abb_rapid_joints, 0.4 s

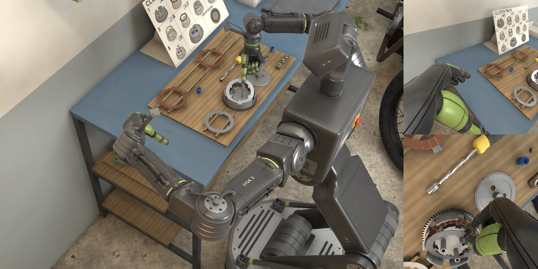R joints 55 58 -57 108 87 -97 125, 398 -221 74, -21 72 -67, 3 -68 -74, 0, tips 15 42 123, 17 52 125, 6 45 63, -10 42 56, -22 42 51. L joints -16 104 19 101 146 -55 -5, 424 305 282, -21 -61 -77, -94 33 -1, 96, tips 15 12 123, 21 -106 124, 4 -106 125, -13 -107 122, -28 -104 102. Torso joints 390. Base. Camera -202 1028 1434, 34 -53 -78, -84 -55 1
T_ROB_R: MoveAbsJ [55.0,57.9,-57.1,107.6,86.6,-96.9,125.2], vmax, fine, tool0;
T_ROB_R: g_MoveTo 0.0;
T_ROB_R: Set_thumb [14.6,42.0,123.4];
T_ROB_R: Set_index [16.9,52.2,125.2];
T_ROB_R: Set_middle [6.3,44.7,63.0];
T_ROB_R: Set_ring [-9.8,42.0,56.2];
T_ROB_R: Set_little [-22.1,41.9,50.6];
T_ROB_L: MoveAbsJ [-16.4,103.8,18.9,101.0,146.1,-55.1,-4.8], vmax, fine, tool0;
T_ROB_L: g_MoveTo 96.0;
T_ROB_L: Set_thumb [15.0,12.0,123.1];
T_ROB_L: Set_index [21.1,-105.7,124.2];
T_ROB_L: Set_middle [4.0,-106.2,125.3];
T_ROB_L: Set_ring [-12.5,-106.9,121.5];
T_ROB_L: Set_little [-28.1,-104.4,102.2];
Set_torso [389.5];
Set_base [0.0,0.0,0.0];

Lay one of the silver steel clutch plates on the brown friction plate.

T_ROB_R: MoveAbsJ [58.1,55.0,-60.4,111.0,78.9,-102.8,131.7], vmax, fine, tool0;
T_ROB_R: g_MoveTo 0.2;
T_ROB_R: Set_thumb [14.4,38.3,123.2];
T_ROB_R: Set_index [16.2,55.8,124.5];
T_ROB_R: Set_middle [6.3,44.7,62.9];
T_ROB_R: Set_ring [-9.8,41.2,56.2];
T_ROB_R: Set_little [-21.7,41.9,50.5];
T_ROB_L: MoveAbsJ [-16.3,103.7,18.8,101.0,146.0,-55.2,-4.8], vmax, fine, tool0;
Set_base [0.1,-0.2,0.0];
